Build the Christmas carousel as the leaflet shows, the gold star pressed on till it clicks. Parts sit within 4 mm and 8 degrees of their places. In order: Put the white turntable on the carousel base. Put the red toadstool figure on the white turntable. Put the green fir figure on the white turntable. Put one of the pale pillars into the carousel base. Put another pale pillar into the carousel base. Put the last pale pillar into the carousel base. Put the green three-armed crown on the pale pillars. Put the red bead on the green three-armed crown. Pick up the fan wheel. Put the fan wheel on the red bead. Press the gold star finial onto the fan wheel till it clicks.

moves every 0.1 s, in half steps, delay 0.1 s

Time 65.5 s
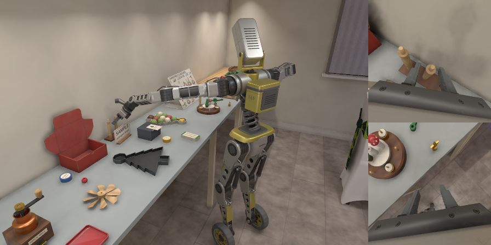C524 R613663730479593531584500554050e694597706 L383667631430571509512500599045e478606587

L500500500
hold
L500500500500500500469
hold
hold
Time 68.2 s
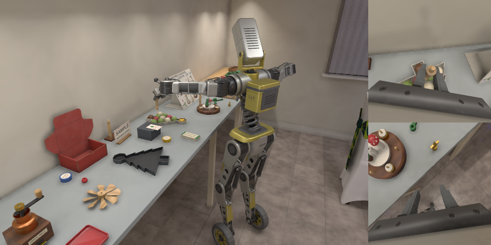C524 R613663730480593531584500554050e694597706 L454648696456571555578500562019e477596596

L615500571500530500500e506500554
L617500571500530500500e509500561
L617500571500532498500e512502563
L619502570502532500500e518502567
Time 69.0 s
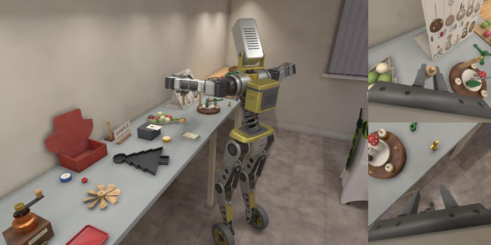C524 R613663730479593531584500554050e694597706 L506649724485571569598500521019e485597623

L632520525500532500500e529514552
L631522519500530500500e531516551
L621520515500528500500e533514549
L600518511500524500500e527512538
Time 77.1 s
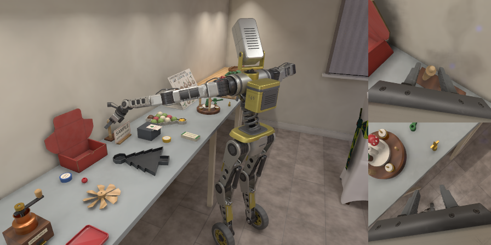C524 R613663730479593531584500554050e694597706 L375668616430571509512499599045e478609586

hold
hold
hold
hold
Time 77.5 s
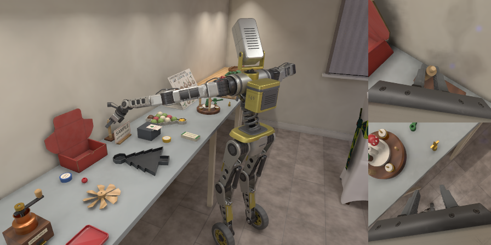C524 R613663730479593531584500554050e694597706 L375668616430571509512499599019e478609585

hold
L500480500500498500490
L500458500
L503436496500500500500
L505420493500504500500
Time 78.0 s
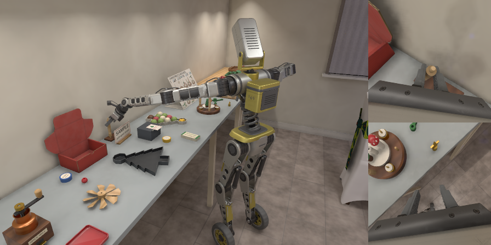C524 R613663730479593531584500554050e694597706 L375662616430571509512499599019e478606582

L517404477500510500500
L532394461500516500500
L547392456500518500500
L559398467500520500500
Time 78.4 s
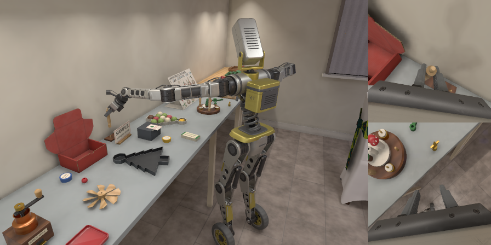C524 R613663730479593531584500554050e694597706 L380641610431571514520500598019e482598564

L582420499500524500500
L601446534500524498500
L609474560500522498500
L608492572500520498500
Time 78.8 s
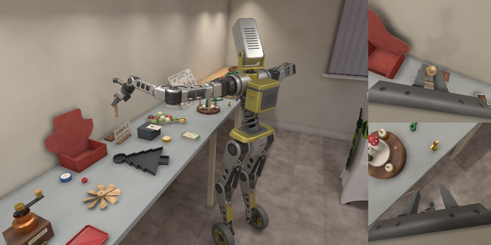C524 R613663730479593531584500554050e694597706 L398626612434571525535500594019e489596549

L610502576500520500500
L611504578500520500500
L611504578500520498500
L609502578500518498500
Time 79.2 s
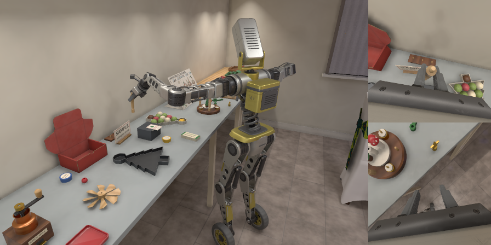C524 R613663730480593531584500554050e694597706 L422625627437570534548500588019e491595546

L609502578500518498500
L611502578500520498500
L611502578500520498500
L610502576500518498500
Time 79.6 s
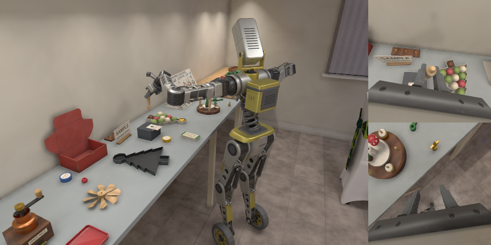C524 R613663730480593531584500554050e694597706 L446625643443571542560500580019e488596550

L608502576500518500500
Re500500502 L608500576500520500500e468498563
L610500576500520500500
L610500574500518500500
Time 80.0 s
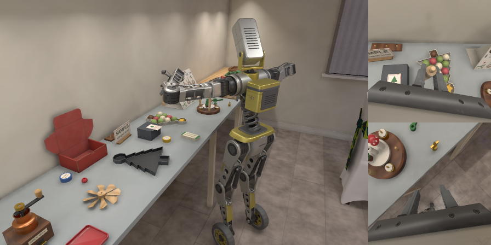C524 R613663730480593531584500554050e694597706 L469625659450571550570500571019e482596564

L610502574500518498500
L608500574500518498500
L608500574500518500500
Re500500502 L610500574500520500500e497470620
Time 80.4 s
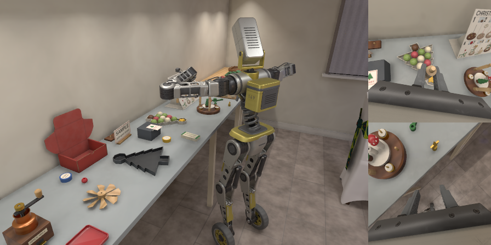C524 R613663730480593531584500554050e694597706 L493626675457571556579500562019e477598588

L610500576500520500500e509460622
L608498574500518500500
L610500572500518498500
L610498574500520498500
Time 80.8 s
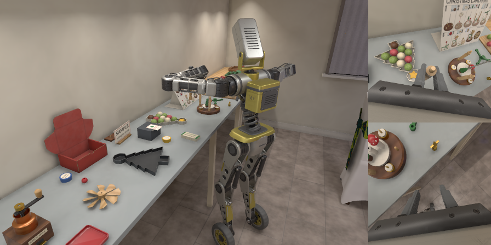C524 R613663730480593531584500554050e695598706 L517626690465571561586500550019e481593615

L610500574500520500500
L610500574502518500500e558494603
L610500572502518498500e567488594
L610500574500520498500
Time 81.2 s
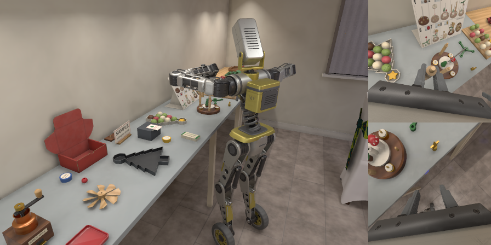C524 R613663730480593531584500554050e695598706 L540626706473571565592500538019e494592637

L605510577500522500500
L597524580502522500500
L566554580502524500500
L530582577500524498500
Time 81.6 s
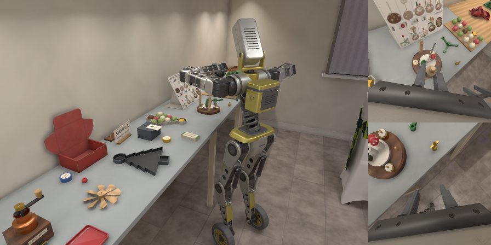C524 R613663730480593531584500554050e695598706 L562629722484571569597500524019e509595651

L495600566500522498500
L477600555502518500500
L472586541502516500500e494542491
L476564528500512500500e495524493
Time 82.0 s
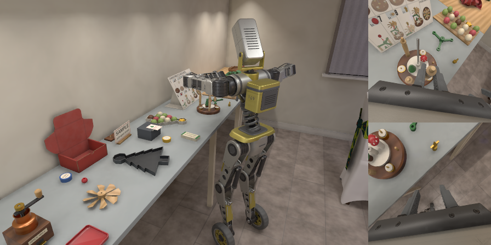C524 R613663730479593531584500554050e695598706 L562649736494571570600499509019e510606651

L485534513e497514495
L493512503
hold
L498500500
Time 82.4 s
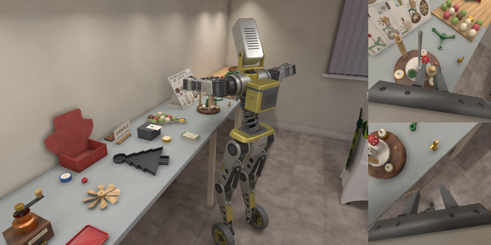C524 R613663730479593531584500554050e695598706 L560655738497571571600499505019e510608650

L501500504
L510502522
L521502541
L526504554
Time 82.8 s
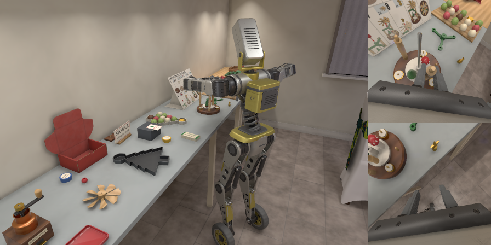C524 R613663730480593531584500554050e695598706 L561656741497571570600499505019e514608653

L528502558
L528502556
L525502552502500498500
L516510534
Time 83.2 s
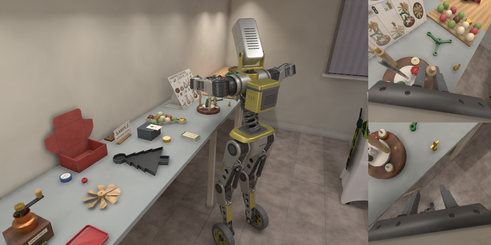C524 R613663730480593531584500554050e695598706 L567656753497571570600499505019e526609659

L506514513
L502516502
L500514500
L500514500
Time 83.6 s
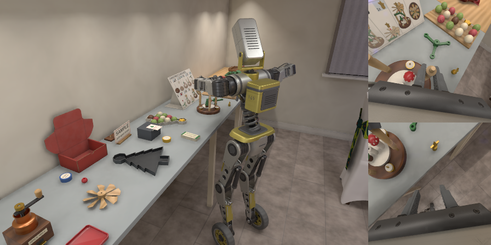C524 R613663730479593531584500554050e695598706 L569659757497570571600499505019e529611659

L500514500
L500516500
L500516500
L500512500
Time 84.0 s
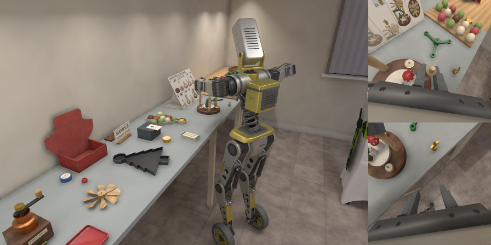C524 R613663730479593531584500554050e695598706 L569663757497570571600499505019e530613659

hold
hold
hold
L500500500500500500517
hold
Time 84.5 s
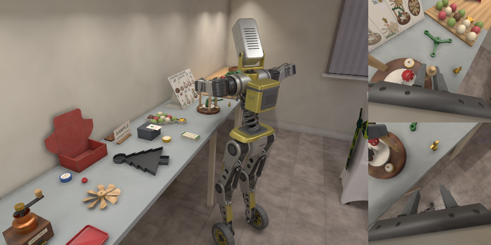C524 R613663730479593531584500554050e695598706 L569664757497570571600499505019e530613659

hold
hold
hold
hold
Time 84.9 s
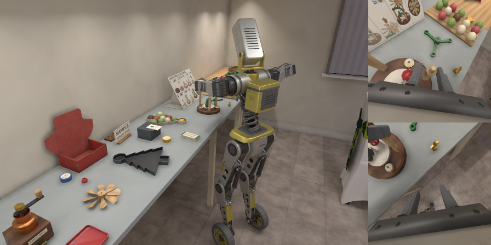C524 R613663730479593531584500554050e695598706 L569664757497570571600499505036e530613659

hold
hold
hold
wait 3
L499484484
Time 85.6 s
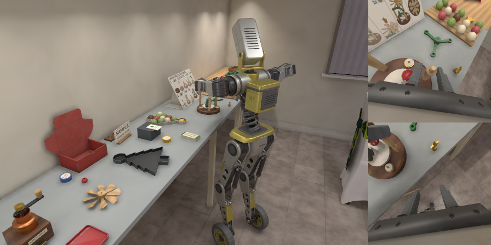C524 R613663730479593531584500554050e695598706 L569664757497570571600499505036e530613659

L500466467
L501450451
L502442437498500500503e448462484
L495438418494496499500
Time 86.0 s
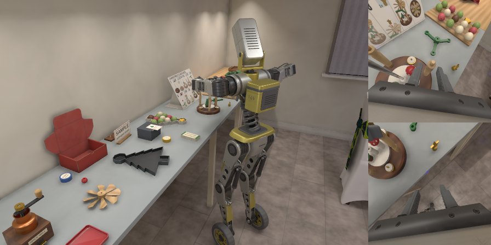C524 R613663730479593531584500554050e695598706 L569656749497570571600499505036e520608656

L487438400490492498500
L472444393486492497500
L455454394484492499503
L433470404482490499500
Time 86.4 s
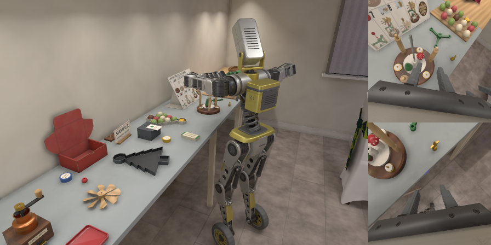C524 R613663730479593531584500554050e695598706 L564643728495575566599498510042e506600649

L413484414482490497500e427478433
L399494424484490497500
L393502431484490497504
L390512438484490497500
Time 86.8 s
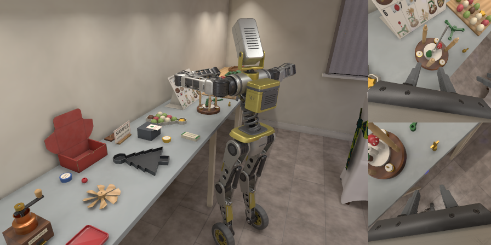C524 R613663730479593531584500554050e695597706 L545640710492582556598498518046e491597633

L388524448484490497503
L390542469482490497500
L396560488482490497500
L407574507484492499500e492520478
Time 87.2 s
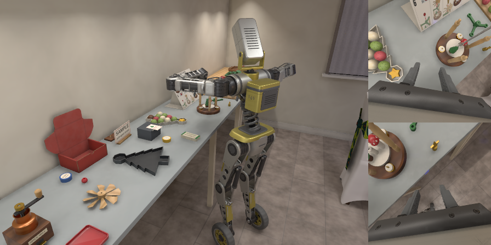C524 R613663730479593531584500554050e695597706 L522646701490589545597498525049e483600618

L417578517488492500500e500518498
L435564518490494498500e503518505
L455548512492494498503
L477524506
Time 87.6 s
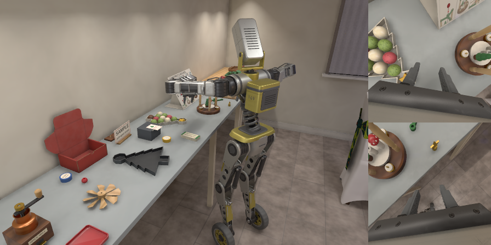C524 R613663730480593531584500554050e695598706 L506661704490593536595499530049e483604619

L493508503
hold
hold
hold
hold
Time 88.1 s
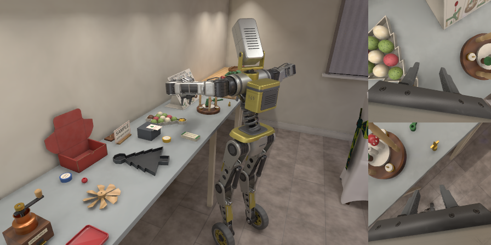C524 R613663730479593531584500554050e695598706 L504663705489593536595500531052e483605619

B499500504
B497500514
B494500528
L498500498 B492500542
R498500500 B490499554
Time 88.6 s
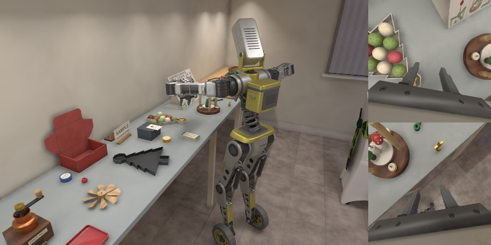C524 R607663729478593530581500559050e688598711 L500663698487593535593500536052e484605608

R496500499 L498500498 B488499564
B487499570
B486499573
L500500498 B486499573
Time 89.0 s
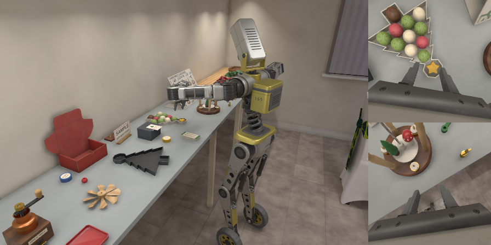C524 R587663723472593525568500573050e669598722 L488663671480593532584500554052e491605579

B487499570
B488500563
B490500553
L500500502 B492500541
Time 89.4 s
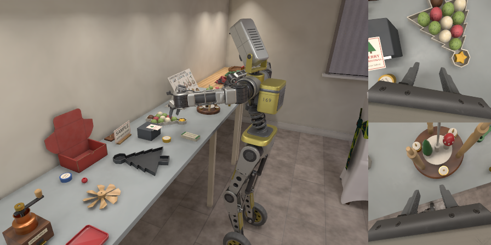C524 R568663712468593519552500586050e650598728 L481663642474593527572500569052e502605553

R502500502 B495499528
R502500502 B498500513
R502500502 L501500504
hold
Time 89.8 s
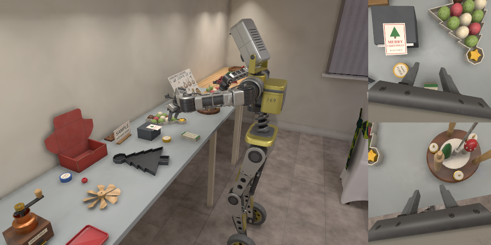C524 R562663708467593517546500589050e645598729 L480663632472593525567500574052e506605547

hold
hold
R525502519500506500500
R553502541500512500500
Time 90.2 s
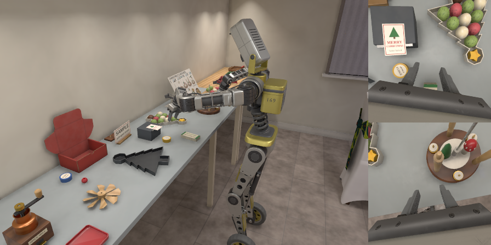C524 R563663709467593517546500589050e648598728 L480663633473593525567500574052e505605548

R577504566498520500500
R584504583498524498500
R574506602500526498500
R555508616500526498500
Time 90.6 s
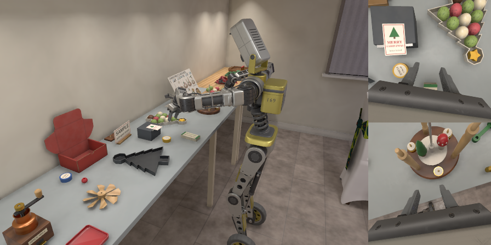C524 R579664724470593521559501581050e667598720 L481663633472593525567500574052e505605548

R537508627498528498500
R524508631498526500500
R517506632500526500500
R516506631500526498500
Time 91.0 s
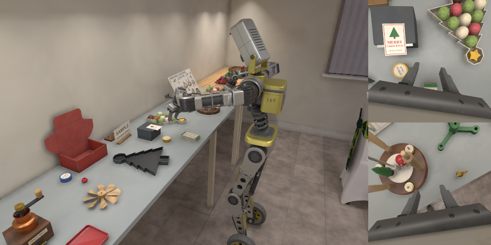C524 R586665747475594525572501569050e669598719 L480663633472593525567500574052e505605548

R504506629500526498500
R486506628500526498500
R461506619500526498500
R444504603500526498500e387500535
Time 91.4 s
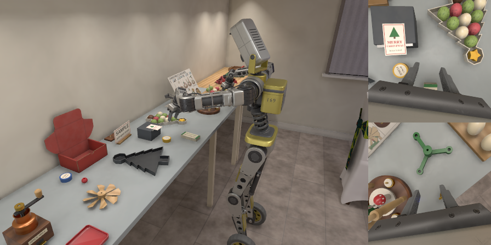C524 R587667779482594529585501552050e653598726 L481663633472593525567500574052e505605548

R442502580502520500500e393496524
R452500558502514500500
R474502530502508500500
R488500508
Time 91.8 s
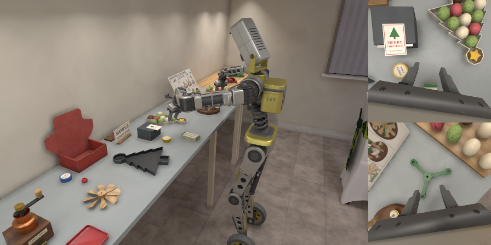C524 R577668794486594531592501540050e635598730 L480663633472593525567500574052e506604548

hold
hold
hold
hold
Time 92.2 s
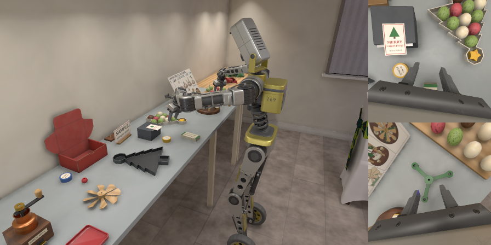C524 R576668795486594531592500540050e635598730 L480663633473593525567500574052e506604548

R496522509
R490544519
R488558522
R488556520
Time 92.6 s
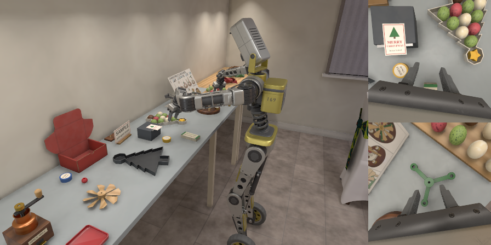C524 R574676798486594531592501540050e629602730 L480663633472593525567500574052e506604548

R491550517
R493542515
R493536513
R494532511500498498500
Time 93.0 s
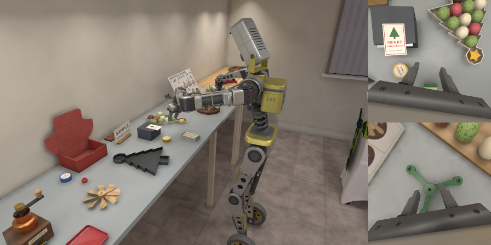C524 R573685801486594531592501540050e620609729 L480663633472593525567500574052e506604548

R497520507
hold
hold
R500500500500500500474
hold
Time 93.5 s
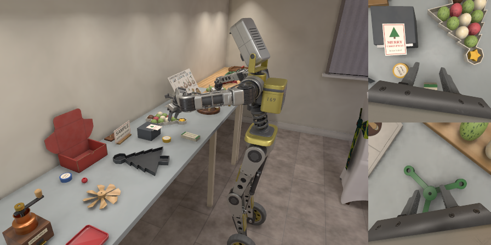C524 R572688802486594531591500541050e616611727 L480663633472593525567500574052e506604548

hold
hold
hold
hold
R500476500500500500490
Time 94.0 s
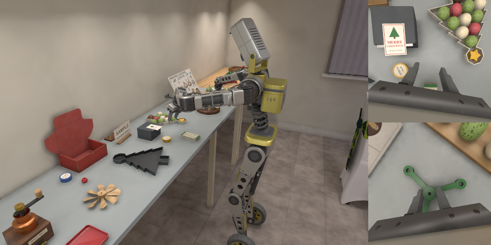C524 R572688802487594531591500541031e616611727 L480663633472593525567500574052e506604548

R496450499
R474430497
R447424492
R423424485500498500500
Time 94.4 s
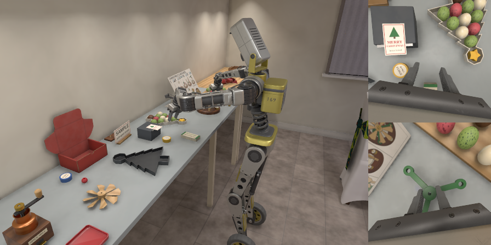C524 R566674801486594531591500541031e616604729 L481663633472593525567500574052e506604548

R417426478
R420426460500498500500
R431426444500496500500
R444426430e517450505 Le498500500
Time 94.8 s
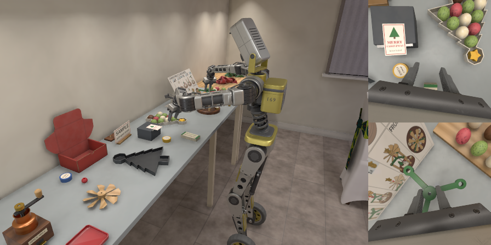C524 R550659793486594531590499543031e610597728 L480663633472593525567500574052e505604548

R456428420500498500500
R462430413498496500500
R466430412
R481432409498498500500
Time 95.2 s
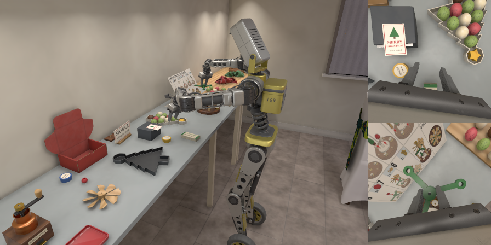C524 R541643775485594531589500545031e614588728 L480663633472593525567500574052e505604548

R498434406500498500500
R519442410500496500500
R536450417498496500500
R537464434
